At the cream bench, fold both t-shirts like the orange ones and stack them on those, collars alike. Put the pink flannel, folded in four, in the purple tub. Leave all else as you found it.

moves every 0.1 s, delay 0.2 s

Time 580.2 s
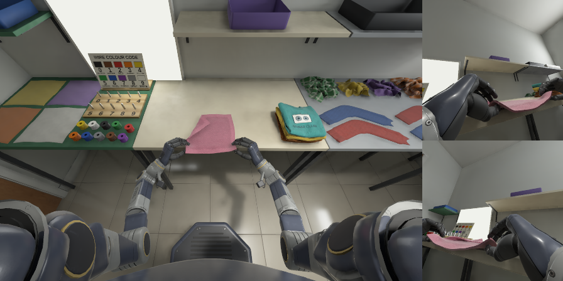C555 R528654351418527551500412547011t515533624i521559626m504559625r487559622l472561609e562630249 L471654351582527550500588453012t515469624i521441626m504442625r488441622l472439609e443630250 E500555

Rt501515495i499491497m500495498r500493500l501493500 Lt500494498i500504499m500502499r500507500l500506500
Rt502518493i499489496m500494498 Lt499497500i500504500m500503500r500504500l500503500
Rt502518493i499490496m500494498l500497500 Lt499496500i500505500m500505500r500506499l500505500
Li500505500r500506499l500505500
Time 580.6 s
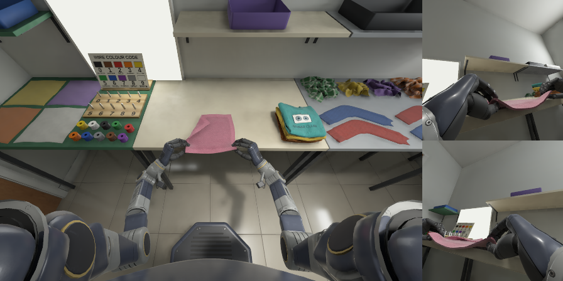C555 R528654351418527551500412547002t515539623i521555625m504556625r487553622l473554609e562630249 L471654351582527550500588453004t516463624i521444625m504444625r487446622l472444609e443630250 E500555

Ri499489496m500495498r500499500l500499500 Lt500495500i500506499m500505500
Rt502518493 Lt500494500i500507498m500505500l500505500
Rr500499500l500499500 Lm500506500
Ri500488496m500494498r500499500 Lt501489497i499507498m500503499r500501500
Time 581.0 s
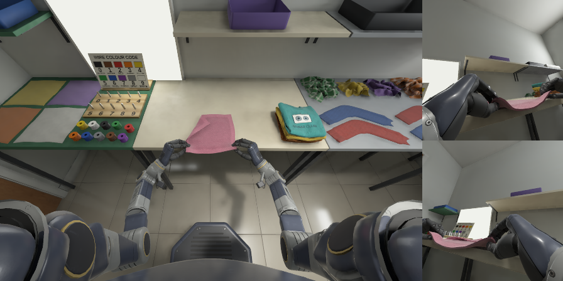C555 R528654351418527551500412547001t515539623i520555625m504555625r487551622l473552609e562630249 L471654351582527550500588453001t515463625i522447626m504448626r487452621l472449609e443630250 E500555

Lt502480493i498512496m500505497
Rt502519492l500499500 Lt503472488i498516493m501507495
Rr500499500 Lt503473489
Rt502520492i499488495 Lm501508496
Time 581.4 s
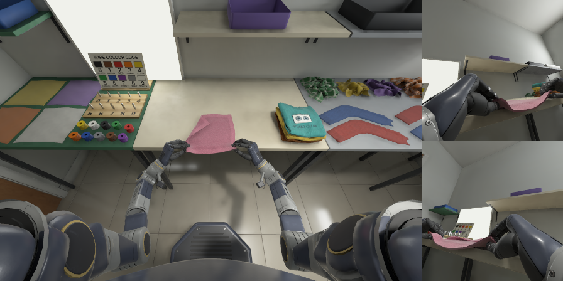C555 R528654351418527551500412547000t515539624i521554626m503554625r487550622l472552609e562630249 L471654351582527550500588453000t515463626i522448626m504450626r487452622l472452609e443630250 E500555

Lt503475490i493511495
hold
Rm501494497 Li494512495
Li498514494
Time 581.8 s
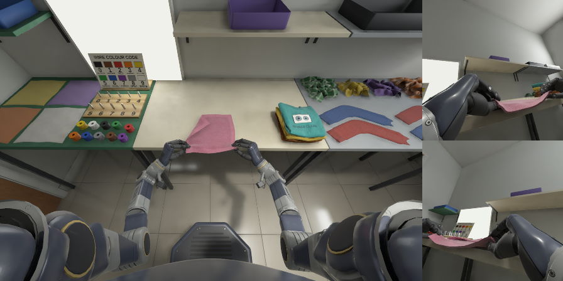C555 R528654351418527551500412547000t515539624i520554625m503554625r487549622l472551609e562630249 L471654351582527550500588453000t512460625i523450625m504450626r487452622l472452609e443630250 E500555

Li500515494
hold
hold
Li494510496
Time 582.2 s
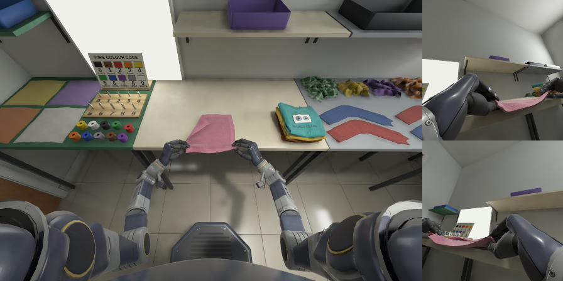C555 R528654351418527551500412547000t515539624i520555625m504554625r487549622l472551609e562630249 L471654351582527550500588453000t512460625i524452625m504449626r487452622l472452609e443630250 E500555

hold
R500499499 L500499499t506475490
R500495499499500500500 L500495500499500500500i498512495
R500489500497500500500 L500489501497500500500
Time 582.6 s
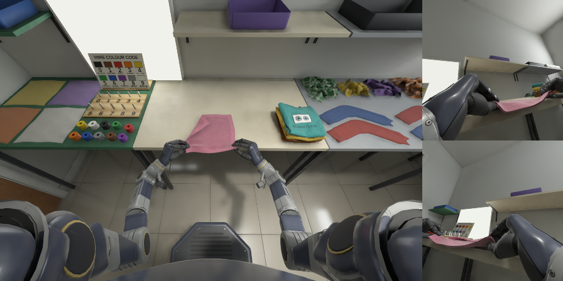C555 R528654351418527551500412547000t515539624i520555625m504554625r487549622l472551609e562630249 L471654351582527550500588453000t510460625i520452625m504450626r487452622l472452609e443630250 E500555

R501483501494500500500 L500483501494500500500
R501478502492500500500 L500478502492500500500
R500473502490500500500 L500473502490500500500
R500470502488501500500 L499470502488500500500
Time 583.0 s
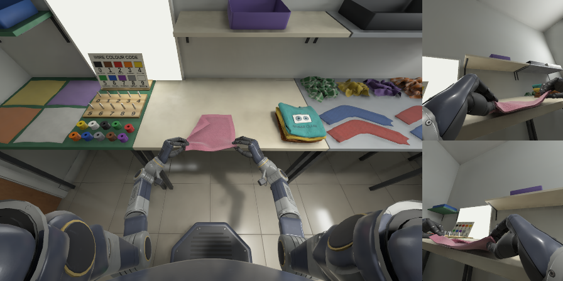C555 R528649351418530549500415553000t515539624i520554625m504554625r487549622l472551609e560630246 L471649351582530548499585447000t509460624i518451625m503449626r487453622l472452609e444631248 E500555

R501469502487501500500 L499468502487499500500
R501469501487500500500 L500469501487499500500
R501469500487500500500 L501470500487500500500
R500470499486500501500 L501471499486500499500
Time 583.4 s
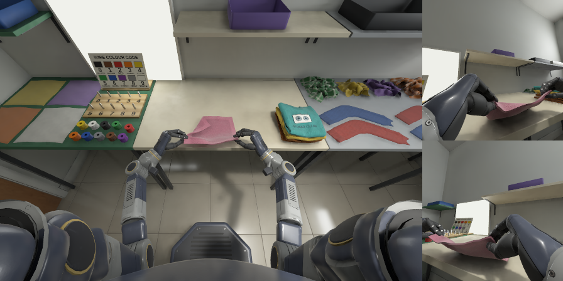C555 R528636352418539543500426567000t515539624i520554625m504554625r487549622l472551609e554631241 L471636353582539542499574433000t509460624i518451625m503449627r487453622l472452609e447631243 E500555

R500471499485500501500 L500470499485500499500
R500471499485500500500 L500471499485500500500
R500471498486500500500 L500471498485500500500
R499471498486500501500e522498511 L500471498485500499500
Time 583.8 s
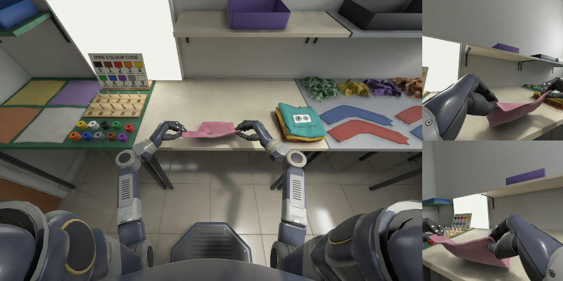C555 R529624352418547534500442582000t515539624i520554625m504554625r487549622l472551609e553631241 L471624352582547533499558419000t509460624i518451625m503448627r487453622l472452609e447631242 E500555

R499471498486500501500 L500470498486500499500
R501471497486500501500 L500470497486500500500e484498520
R500469494486500501500 L500470495486500500500
R499469493486500500500 L499470493486500500500
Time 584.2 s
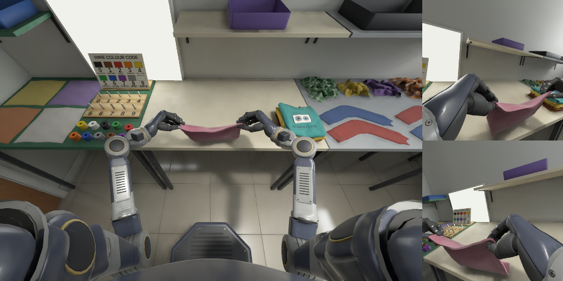C555 R528612351418553523501461592000t514539624i520554625m504554625r487549622l472551609e562630245 L471612351582553522499539408000t509460624i518452625m503448627r487453622l472452609e444631248 E500555

R499473493488500500500 L500473493488500500500
R500477494490500501500 L500477494490500500500
R500482495492500501500 L500482494492500500500
R500487495494500500500 L500487495494500500500
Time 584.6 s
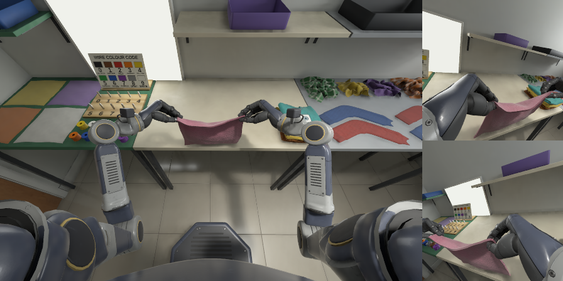C555 R528600348418556513501479598000t514539624i520554625m504554625r487549622l472551609e574627254 L471600349582557512500521402000t508460624i518452625m503448627r487453622l472452609e437629258 E500555

L500493497
hold
R500499499
hold
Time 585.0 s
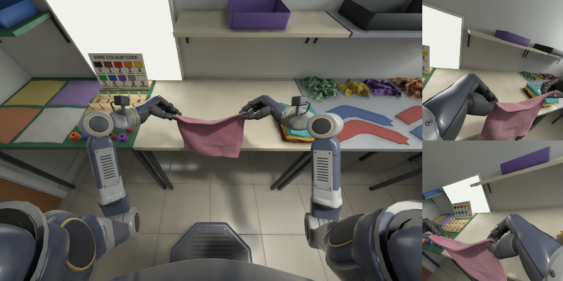C555 R528595347418557509501486599000t514539624i520554625m504554625r487549622l472551609e580624259 L471595347582557508500514401000t508460624i518452625m503448627r487453622l472452609e433627264 E500555

hold
hold
hold
hold
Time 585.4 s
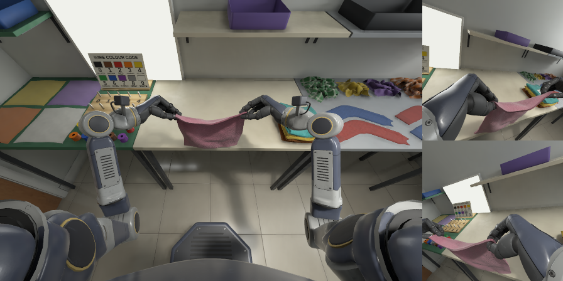C555 R528595347418557509501486599000t514539624i520554625m504554625r487549622l472551609e580624259 L471595347582557508499514401000t508460624i518452625m503448627r487453622l472452609e433627263 E500555

hold
hold
hold
hold
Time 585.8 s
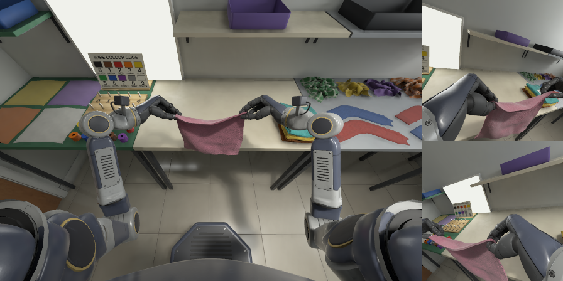C555 R528595347418557509501486599000t514539624i520554625m504554625r487549622l472551609e580624259 L471595347582557508499514401000t508460624i518452625m503448627r487453622l472452609e433627263 E500555

hold
hold
hold
hold
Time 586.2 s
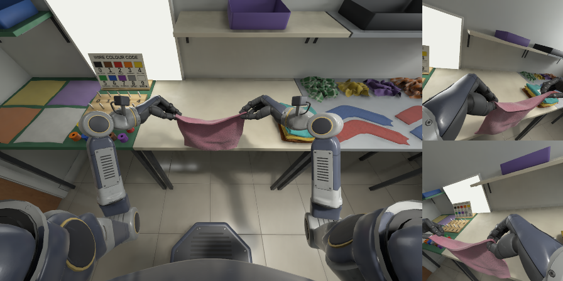C555 R528595347418557509501486599000t514539624i520554625m504554625r487549622l472551609e580624259 L471595347582557508499514401000t508460624i518452625m503448627r487453622l472452609e433627263 E500555

hold
hold
hold
hold
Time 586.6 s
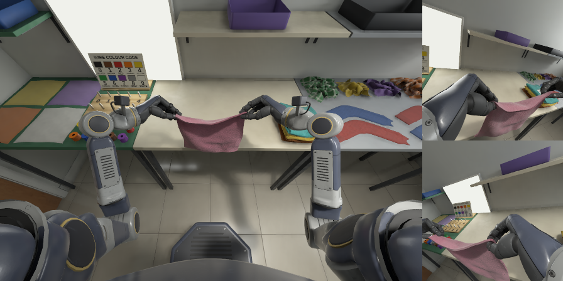C555 R528595347418557509501486599000t514539624i520554625m504554625r487549622l472551609e580624259 L471595347582557508499514401000t508460624i518452625m503448627r487453622l472452609e433627263 E500555

hold
hold
hold
hold
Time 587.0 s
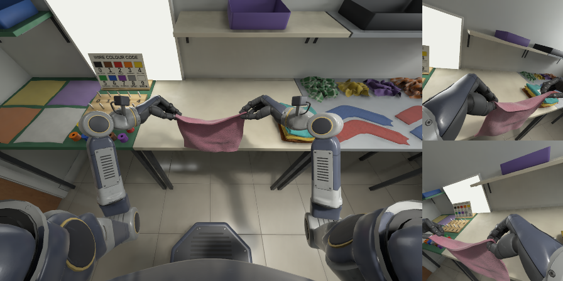C555 R528595347418557509501486599000t514539624i520554625m504554625r487549622l472551609e580624259 L471595347582557508499514401000t508460624i518452625m503448627r487453622l472452609e433627263 E500555

hold
hold
hold
R500504499 L500504499
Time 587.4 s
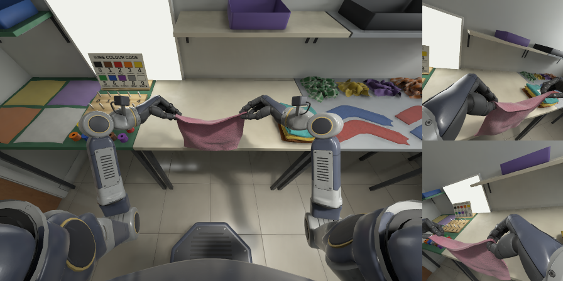C555 R528595347418557509501486599000t514539624i520554625m504554625r487549622l472551609e580624259 L471595347582557508499514401000t508460624i518452625m503448627r487453622l472452609e433627263 E500555

R500509500499500500500 L500509500499500500500
R501514501 L499514501
R501517502498500500500 L499517503499500500500
R501519505498500500500 L499520505498500500500
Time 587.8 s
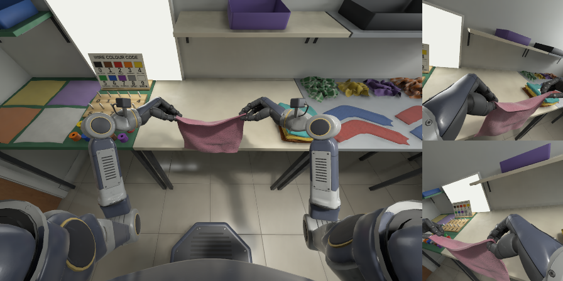C555 R529598347418557508501487599000t514539624i520554625m504554625r487549622l472551609e579624258 L471598347582557507499513401000t508460624i518452625m503448627r487453622l472452609e434627262 E500555

R500520508498500500500 L499520507497500500500
R500518511497500500500 L499517511497500500500
R500515515497500500500 L500514515497500500500
R500512520498500500500e512493514 L500512520497500500500
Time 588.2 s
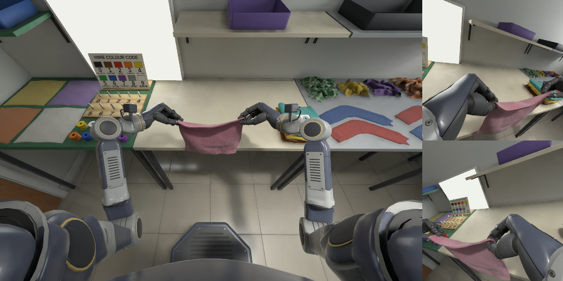C555 R529607350418557506501490600000t514539624i520554625m504554625r487549622l472551609e576626257 L470607350582557505499510400000t508460624i518452625m503448627r487453622l472452609e436628260 E500555

R500511524498500500500 L500511524
R501510525497500500500 L500510526498499500500
R501509526 L500510526497499500500
R500509525498501500500 L500510524
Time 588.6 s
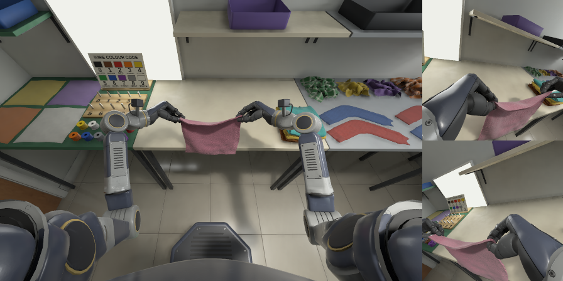C555 R529612360418557504500494600000t514539624i520554625m504554625r487549622l472551609e580623262 L470612360582557503499506400000t508460624i518452625m503448627r487453622l472452609e434627265 E500555

R500510523 L499510523498500500500
R500510522499501500500 L499510522
R500510523499500500500 L500509523499499500500
R500509523498500500500 L500509523499499501500
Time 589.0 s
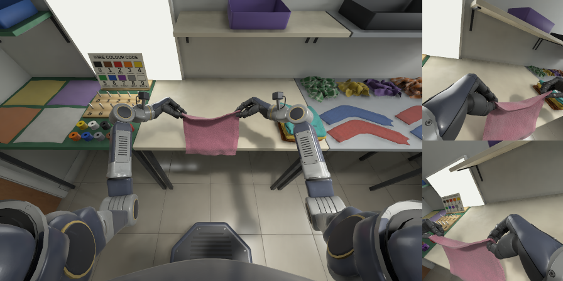C555 R529617371418557502501497600000t514539624i520554625m504554625r487549622l472551609e583619270 L470617371582557500499502400000t508460624i518452625m503448627r487453622l472452609e431623273 E500555

R501509523 L500509523499499501500
R501509522 L500509523499500500500
R500509522 L500509522
R499510522 L500510522
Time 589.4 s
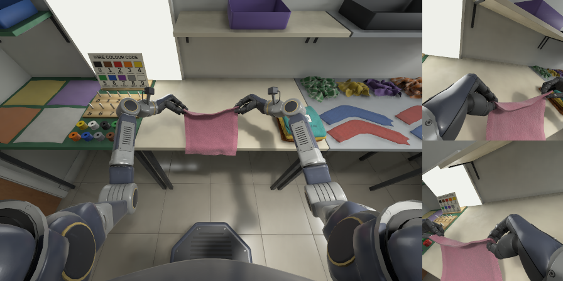C555 R529622381418557501500500600000t514539624i520554625m504554625r487549622l472551609e583615279 L471622381582558500499500400000t508460624i518452625m503448627r487453622l472452609e430619280 E500555

R500510523e497486521 L500510522
R500510522 L500510522
R500509522 L500509522
R500508519 L500508519
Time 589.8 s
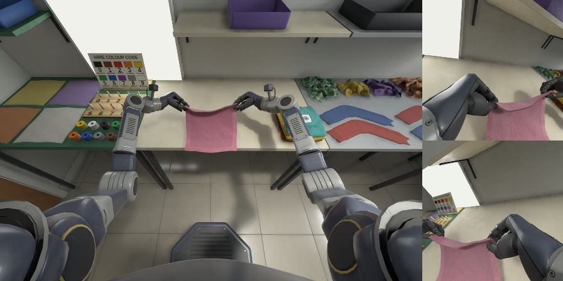C555 R529626392418557501500499600000t514539624i520554625m504554625r487549622l472551609e581610287 L471626392582557499499500400000t508460624i518452625m503448627r487453622l472452609e430614288 E500555

R500507516 L499507516
R500505511 L500506511
R500503507 L500503508
R500501503 L500501503
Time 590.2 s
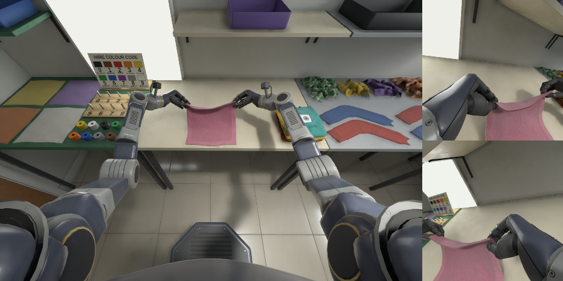C555 R529630400418557501500499600000t514539624i520554625m504554625r487549622l472551609e578604294 L471630400582557499499500400000t508460624i518452625m503448627r487453622l472452609e432608296 E500555

hold
hold
hold
hold
R500499499499500500500 L500499499
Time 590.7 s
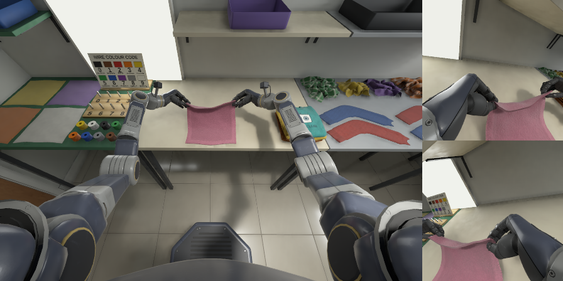C555 R529631402418557501501499600000t514539624i520554625m504554625r487549622l472551609e576603297 L471631402582557499499500400000t508460624i518452625m503448627r487453622l472452609e432606298 E500555

hold
R500499498
hold
hold
hold
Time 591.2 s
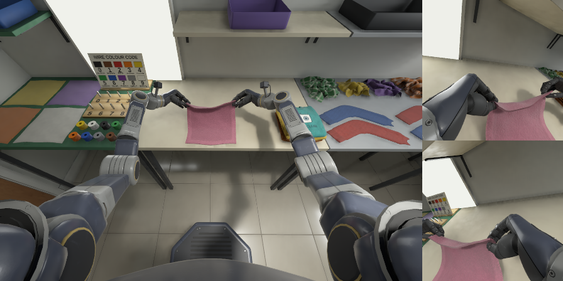C555 R529631401418557500501500600000t514539624i520554625m504554625r487549622l472551609e576603297 L471631402582557499499500400000t508460624i518452625m503448627r487453622l472452609e432606298 E500555

R500501497502500500500 L500501497502500500500
R500503495505500500500 L499503496504500500500
R499505492507500500500 L499505494507499500500
R499505490509500500500 L499506491509500500500
R499505486512500500500 L499505487511500500500e500515483
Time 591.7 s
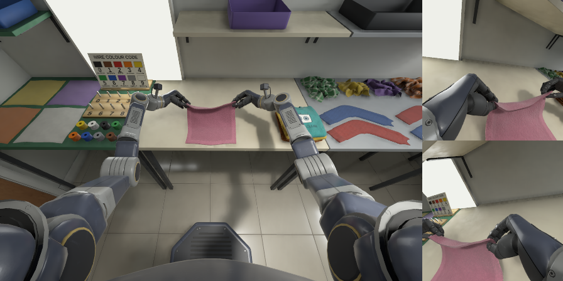C555 R529632401418557502501497600000t514539624i520554625m504554625r487549622l472551609e576604295 L471632401582557501499503400000t508460624i518452625m503448627r487453622l472452609e432607297 E500555

R499503483514500500500 L499502484513500499500
R499502480514500500500 L500502481514500499500
R500501479514500500500 L500502480514500500500
R500501478514500500500 L500502479514500500500
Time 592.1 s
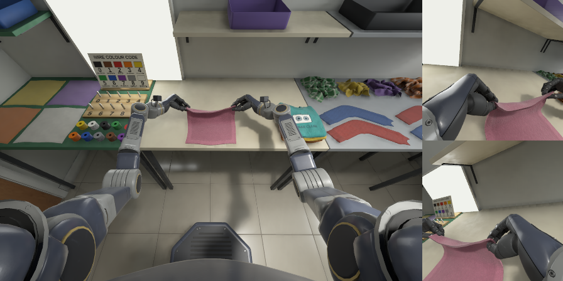C555 R529634396418556512501480598000t514539624i520554625m504554625r487549622l472551609e575613286 L470634397582556511499519402000t508460624i518452625m503448627r487453622l472452609e433614289 E500555

R499502478514500500500 L499502479514500500500
R499504478513500500500 L500503479514500500500
R499505479513500500500 L500505480514500500500
R499507479514499500500 L500507480514501499500
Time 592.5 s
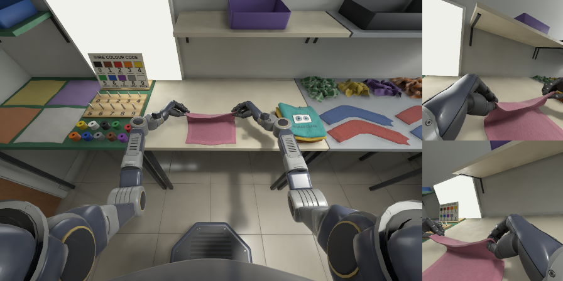C555 R529635387418553524501460591000t514539624i520554625m504554625r487549622l472551609e571621275 L470635389582553523500540408000t508460624i518452625m503448627r487453622l472452609e436622277 E500555

R499509479514499500500 L500509480514501499500
R499511479513500500500 L500511481513500500500
R499512479513500500500 L500512481513500500500
R500513480513500500500 L499512482513500500500
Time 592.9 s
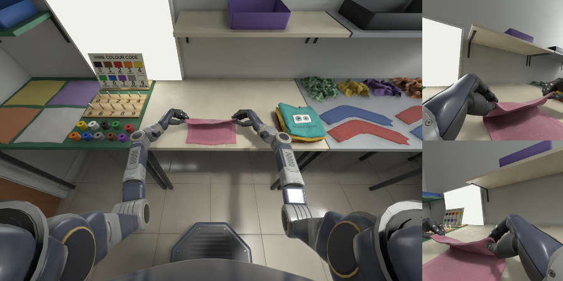C555 R529638379418547534501442581000t515539624i520555625m504554625r487549622l472551609e565626265 L470638381582546533500558419000t508460625i518452625m503448627r487453622l472452609e440626269 E500555

R500513482512500500500 L499513482512500500500
R500514483511500500500 L500514483511500500500
R500515484510500500500 L501515485510501500500
R500514487509499500500 L500514487509501500500
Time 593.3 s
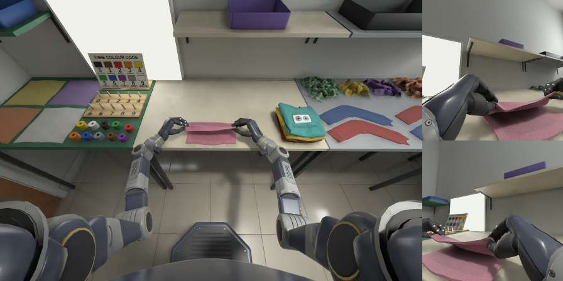C555 R528643371419539543501428569000t515539624i520555625m504554625r487549622l472551609e561629259 L470643374582539542500572431000t508460625i518452625m503448627r487453622l472452609e443628263 E500555

R499512490507499500500 L500512489507500500500
R500509492505500500500 L500510492505500500500
R500507494503500500500 L501507494504501500500
R500504497 L500503497
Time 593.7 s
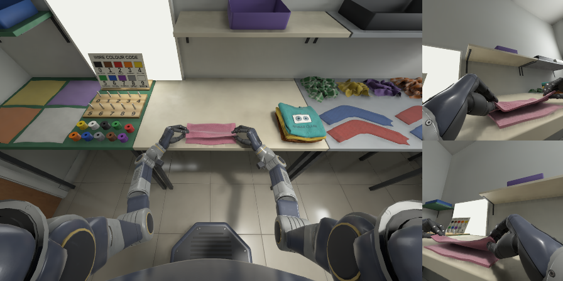C555 R528649366418533547501419559000t515539624i520555625m504554625r487549622l472551609e560629258 L469649368582533546500581441000t508460625i518452625m503448627r487453622l472452609e443628263 E500555

R500500499501500499500
L500500499
L500499499500500500500
hold
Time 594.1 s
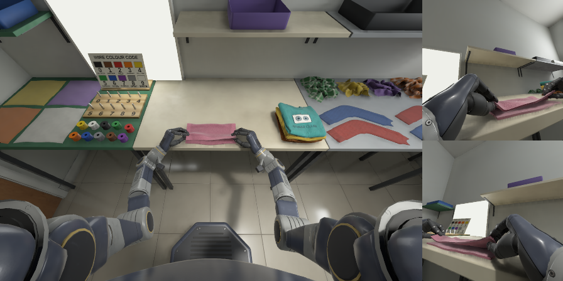C555 R528651365419532548501417556000t515539624i520555625m504554625r487549622l472551609e559629259 L470652367582532547500583444000t508460625i518452625m503448627r487453622l472452609e443628264 E500555

hold
R500500496 L500499497
R500499495 L500499495l500499500
R500498497t502514495i500491497m501496499r500502500l500502500 Lt508481493i502508497m501506496r500498500l500497500
R500497500t501503499i501499499m500501500r500507500l500506500 L500498499t507491497i502502499m501502497r500495500l500495500
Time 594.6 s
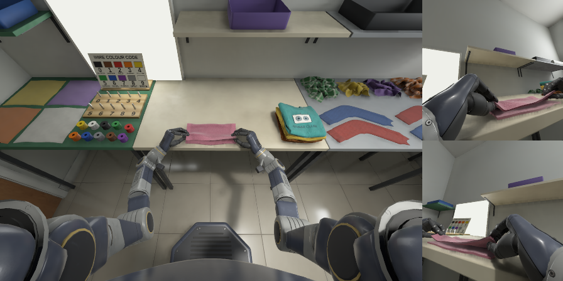C555 R528652364419532548500417556000t515539624i520555625m504554625r487549622l472551609e559629258 L470651366582532547500583444000t508460625i518452625m503448627r487453622l472452609e443628263 E500555

R500497501t500496501i501504500m500504500r501508500l500509500 L500497501t507504500i502488502m501493499r500489500l499486501
R500497501t500495501m500504500r500508500 L500496502t507499500i501492501m501500498r500495500l499495500
R500497501t500492501i500507500m500506500r500508500l500507500 L500496501t508507500i501482501m500493498r500491500l500491500
R500497501t500495500i500504500m500504500r500505500 L500497501t506501499i502487499m500499499r500498500l501499499
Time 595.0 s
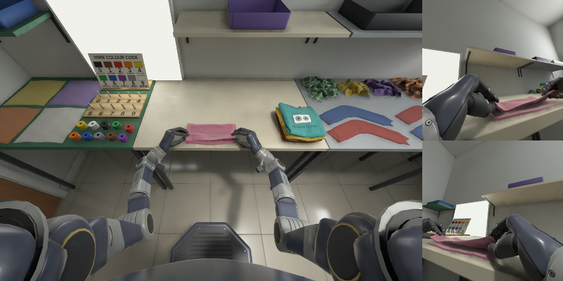C555 R528651364419532548500417556004t515538624i521557625m504557625r488556622l472558609e559629257 L470651366582532547500583444001t510463624i520450625m504444626r487445621l472442610e444628262 E500555

R500497500t500495500i500505500m500505500r500505500l500506500 L500498500t503508499i501486497m500492500r500492500l501493500
R500497500t500498500i500502500m500502500 L500497501t499503500i500498499m500498500r500497500l500497500
R500497501t500496500i500504500m500504500r500505500l500505500 L500497501t498507500i499497500m500493500r500493500l500493500
R500497501 L500497501t498506500i499498501m500494500r500493500l500493500
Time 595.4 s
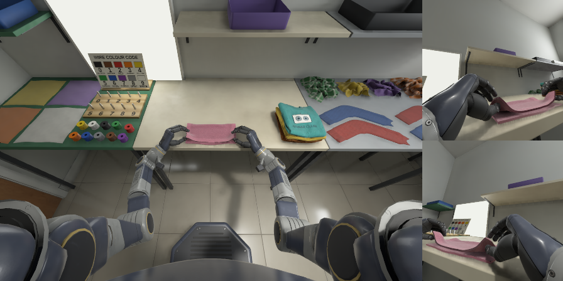C555 R528650365419532548500417556017t515531625i521563625m504563625r487563621l472565609e559629258 L470650367582532547500583444016t517467624i522434624m504439625r487439621l473437609e443628263 E500555

R500497501t500495500i500505500m500505500r500505500l500505500 L500497500t499506500i500496500m500494500
R501497501t500497500i500503500m500503500r500502500l500503500 L500497500m500496500r500496500l500496500
R503497500t500497500i500503500m500503500r500502500l500503500 L498498500
R506498499t500498500i500502500m500502500r500502500l500502500 L495498500t500502500i500498500m500498500r500498500
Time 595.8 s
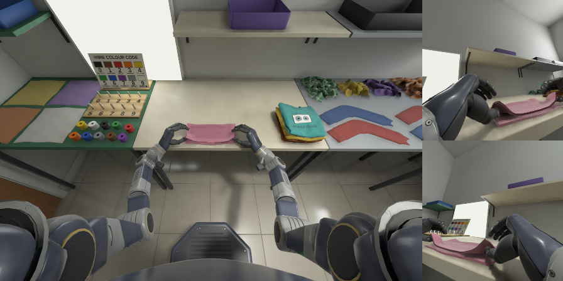C555 R528649365419532548500417556026t515526625i521567625m504567625r487568622l472570609e559629258 L470649368582532547500583444027t515474624i521432625m504432625r487431622l473429609e443628263 E500555

R509499499t500498500 L492499500r500499500l500499500
R512499500t500497500i500502500m500502500r500503500l500502500e508498504 L490499500t500502500i500498500m500498500r500498500l500498500
R514498500t500498500r500502500e509498504 L488498500
R516498500t500497500i500503500m500503500r500503500l500503500e506499504 L487497500t500503500i500497500m500497500r500497500l500497500
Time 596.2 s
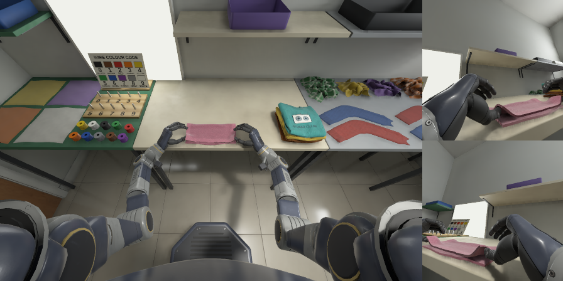C555 R531648366419532549500417556031t515524625i521570625m504570625r487570622l472572609e560629258 L467649368582532547500583444032t515476624i521430625m504430625r487429622l473428609e443628264 E500555

R515496499 L487496499
R513495499498500500500t500497500i500503500m500503500r500503500l500503500 L488495499498500501500t500504500i500496500m500497500r500497500l500496500
R512492500496500499500t500497500m500503500l500503500 L489491499496499502500
R511489500494501497500t500497500i500503500m500503500r500503500l500503500 L489489499494498503500t500504500i500496500m500496500r500496500l500496500
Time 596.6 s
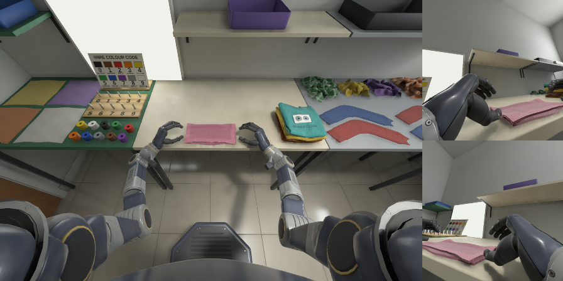C555 R538647366419532548500417556037t515521625i521573625m504573625r487574622l472575609e563628259 L462647368582532547500583444037t515479624i521427625m504427625r487426622l473425609e441628265 E500555

R510485500491502496500t500496500i500503500m500503500r500503500l500503500 L490486499491499504500
R509483500489502495500i500503500m500503500r500503500l500503500 L490483500489499504500t500504500i500497500m500496500r500496500l500497500
R508483500489501495500t500496500i500503500m500503500r500503500l500503500 L491483500489498505500l500498500
R506485500490501495500i500503500m500503500r500503500l500503500 L493485499490498505500t500503500i500497500m500497500r500497500l500497500
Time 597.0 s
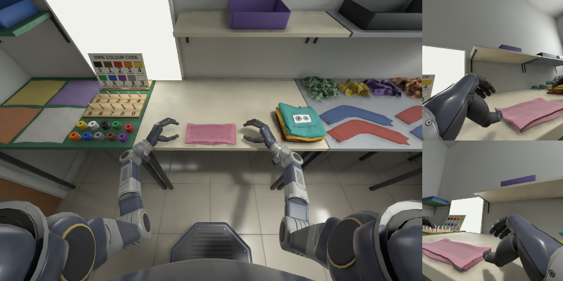C555 R543642366421541546498424565044t514517625i521576625m504577625r487577622l472579609e563629257 L457643368580542544496576435045t515483624i521423625m504423625r487423622l473420609e441628262 E500555

R504488500492501496500t501497500i500503500 L496488499492499504500
R502491500494501497500 L497491499495499503500
R501495500r500501500 L499495499497500502500
L500498499499500501500
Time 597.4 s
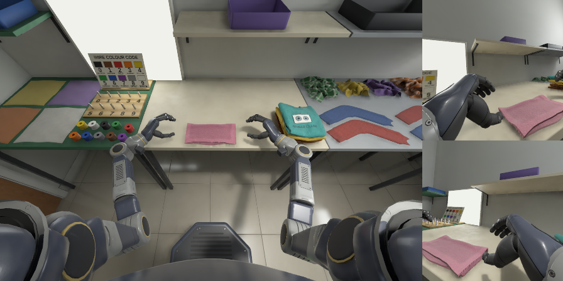C555 R545637366425553540494435575051t515514625i521580625m504580626r487580622l472582609e563629255 L454637368575553539493566425051t515486624i521420625m504420625r487419622l473417609e441629259 E500555

R500499499
hold
Lt500501500m500499500r500499500l500499500
R500499498 L502499500499502501500
R500499497 L505499501498503503500t500503500i500498500m500498500r500498500l500498500
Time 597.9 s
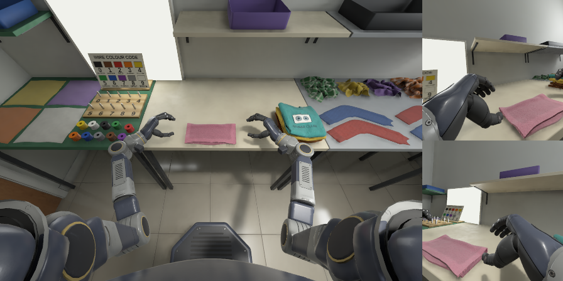C555 R546637366426554539494436576052t515513625i521580625m504580626r487581622l472582609e564629255 L454637368574554539493564424052t515486624i521420625m504420625r487419622l473417609e441629259 E500555

R500500496 L508498502496505504500
R500500495m500501500l500501500 L511498503495507506500t500504500i500496500m500497500r500496500l500497500
R501500495499500501500 L513498504495509508500
R501501494 L515498504495510510500t501503500i500497500m500497500r500497500l500497500
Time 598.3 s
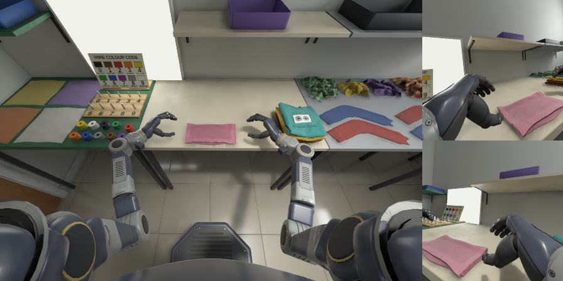C555 R546637366426554540494436576052t515513625i521580625m504580626r487581622l472582609e563629254 L456637369574558533487561422056t515488624i521418625m504418625r487418622l473415609e440628261 E500555

R501501494 L516498504495511511500t501503500i500497500m500497500r500497500l500498500e488492519
R500500494500501501500r500501500 L516498503495511511500t500503500m500497500l500498500
R500500494 L515498503496511511500t500504500i500497500m500496500r500497500l500498499
R500500493500500501500 L517498503497511511500i500497500
